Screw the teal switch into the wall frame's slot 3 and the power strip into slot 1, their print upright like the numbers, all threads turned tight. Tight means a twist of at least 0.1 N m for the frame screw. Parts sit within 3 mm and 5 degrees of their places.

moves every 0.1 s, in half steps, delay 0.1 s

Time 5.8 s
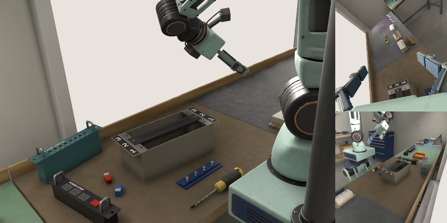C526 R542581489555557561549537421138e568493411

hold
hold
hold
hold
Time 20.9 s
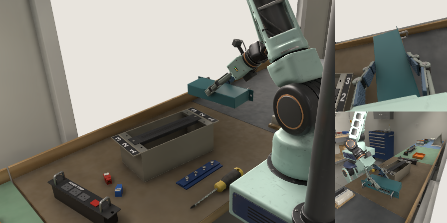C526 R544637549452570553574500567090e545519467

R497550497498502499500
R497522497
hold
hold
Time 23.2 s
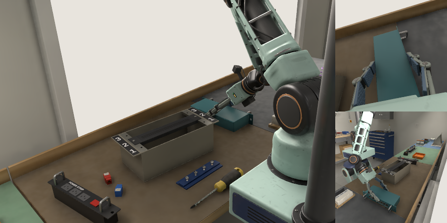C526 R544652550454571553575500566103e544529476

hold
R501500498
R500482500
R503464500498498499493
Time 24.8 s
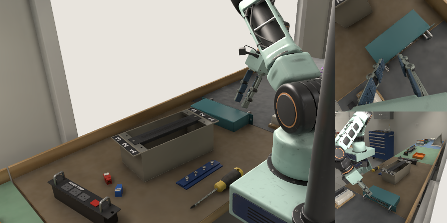C526 R569641547461590481453498588033e557545489

R534498498492456506500
R528498498496474505500
R516500500
R504500501500498503500
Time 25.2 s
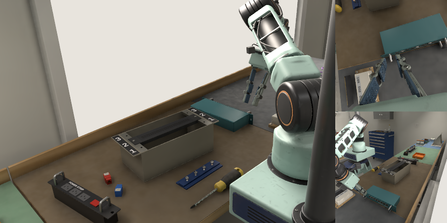C526 R576641547465588468434500575030e564553493

hold
hold
hold
hold
R499500502
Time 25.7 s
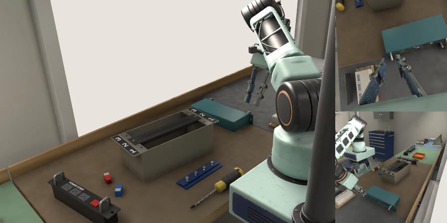C526 R575641547464588468434499575030e565553493

R499502502
hold
hold
hold
R500516500
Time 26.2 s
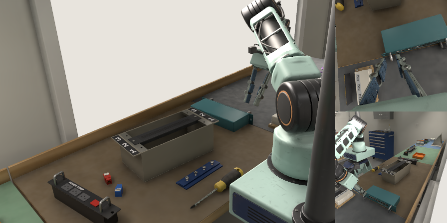C526 R575641547464588469434499575030e565553493

R500534497
R498544496
R495542493
R494532492
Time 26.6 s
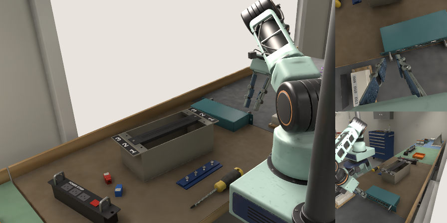C526 R575649546464588468434499575030e564557494

R492522493
R494512495
hold
hold
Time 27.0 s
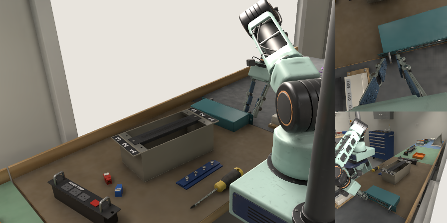C526 R574653545464588469434499575030e563557494

hold
R502500501498500499470
hold
hold
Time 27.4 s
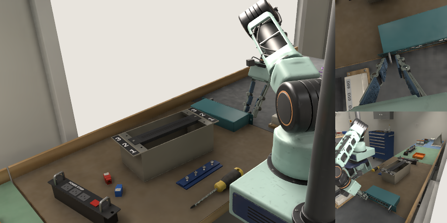C526 R574653545464588468434500575016e563557494

hold
hold
hold
hold
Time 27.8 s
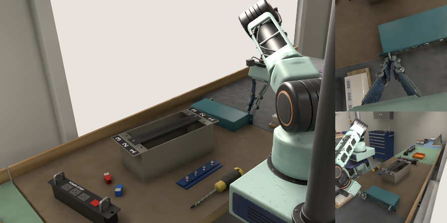C526 R574653545464588468434500575006e563557494

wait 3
R501500498
hold
hold
R497488495511500491500
R492474491521500479500
R485462487525500471500
R483460486524500473500e414424441
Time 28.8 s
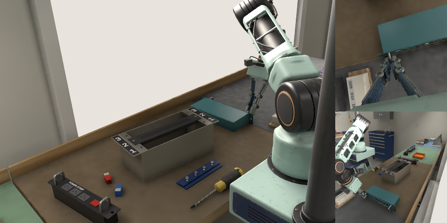C526 R572648543477595480435500576006e551544487

R482464484522498474500e420432436
R480464483522498474500e427438431
R479466482522498474500
R477468480524498473500
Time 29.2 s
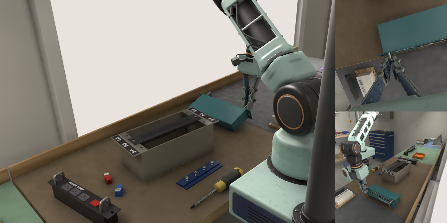C526 R569642540495600496435500576006e534530472

R476472479524498473500
R474474478522498474500
R473478476522498474500
R471482475522498474500
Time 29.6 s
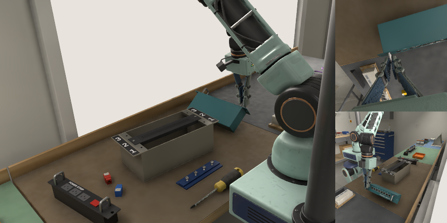C526 R563635535520597517435500576006e518523453

R470484474522498474500
R470488474522498474500
R468492472522498474500
R468496472522500474500
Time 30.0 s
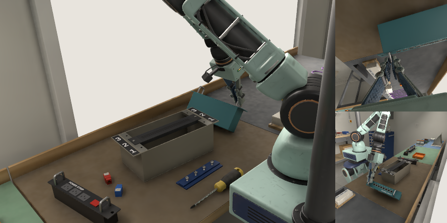C526 R557632530539585535434499575006e501529433

R470500474519500475500e423582412
R471502475517498478500e435588417
R479506482512498484500e457570439
R486506488509498489500
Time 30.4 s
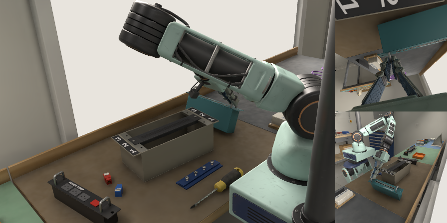C526 R551631525554570547435500576006e486548415

R489506491507498492500
R491506492504498493500
R494506495501498496500
R498506499498498499524
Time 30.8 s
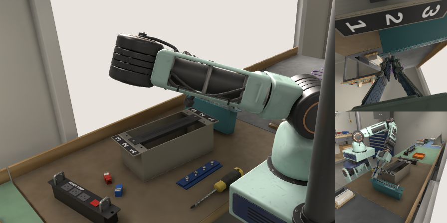C526 R549631523557564551434499575006e483556408

R500506500
hold
hold
hold
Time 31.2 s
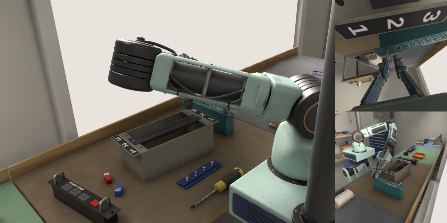C526 R549631523557565550434500575030e483556408

hold
R498498499
R491480492
R483460486
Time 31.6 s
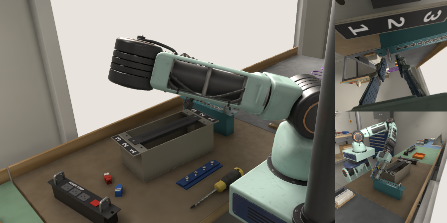C526 R548630522557565550434500575030e483555407

R482454481
R483460486502502501500
R487470494505506512500
R493482505510510525505
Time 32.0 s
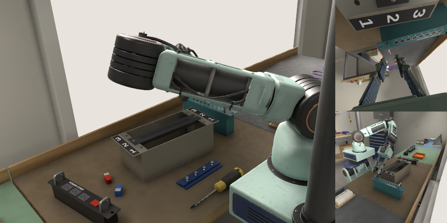C526 R544622519556566551434498575030e485550401

R495492515516518543500
R490496523520524557509
R489498528520528562500
R489498528517530565504
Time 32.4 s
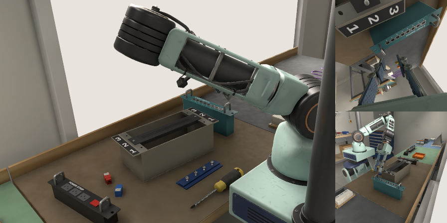C526 R543620524536577553457463582040e494533408

R488500529515532568500
R491500529511534570505
R489500528506534569500e621408568
R486498528503534569504e625424566
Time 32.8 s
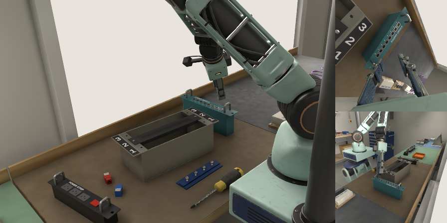C526 R540620530507584554504445584049e517511422

R486496528499534568500e612446563
R489496528495534570504e582472558
R487496521492532570500e550492552
R488498511491530569504e532502549
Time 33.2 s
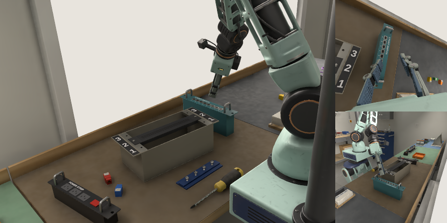C526 R538620535482582555546458578057e535504435

R494504495486530565500e523508547
R499510486483526559500
R499516489487518542500
R500520494493510523500
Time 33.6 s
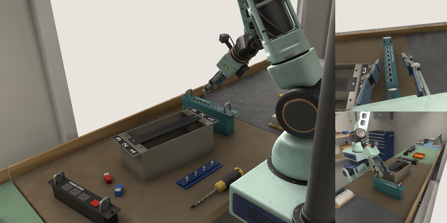C526 R537622534456572554574495567061e539506445

R500516497496504510500
hold
hold
hold
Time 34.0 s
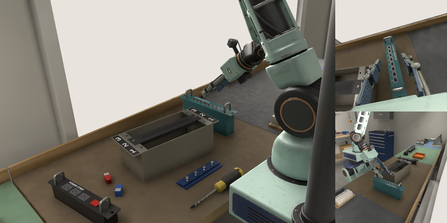C526 R537624534454571554576500565061e539508447

R489516509
R481534518500500500497
R480544520
R485546514500502500500
